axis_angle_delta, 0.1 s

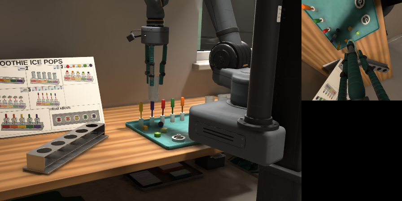R 518 -34 203, 0 0 -100, -100 -6 0, 38. Base. Camera -497 865 445, 73 -64 -23, -65 -76 2

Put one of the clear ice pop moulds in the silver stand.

position: -0.6 6.4 -0.8; rotation: 0.38 0.90 0.20 0.4; gripper: 3.4
base: 0.0 0.0 0.0
